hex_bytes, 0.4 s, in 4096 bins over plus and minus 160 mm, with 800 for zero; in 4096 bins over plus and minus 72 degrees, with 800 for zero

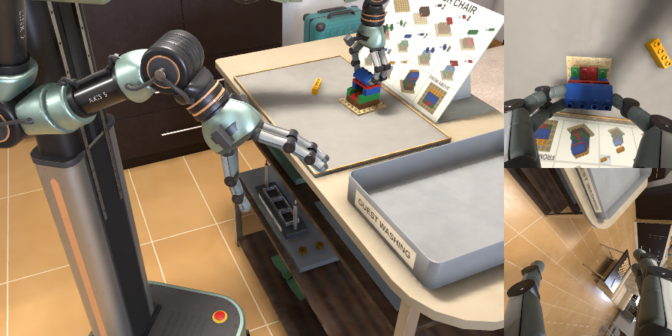R 26 468 607, 61 77 -17, 77 -63 -12, 126, tips 0 -75 146, 12 74 147, -12 74 147. L 289 615 1259, 0 100 1, -45 -1 89, 59, tips 0 39 139, 12 -37 139, -12 -37 139. Base. Camera 712, -2 59 81, 100 3 0

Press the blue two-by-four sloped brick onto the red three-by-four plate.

7FC7FE7FF8008008000008008008008008008008008008008017FD850800800800A79800800800800800800800800800800800800
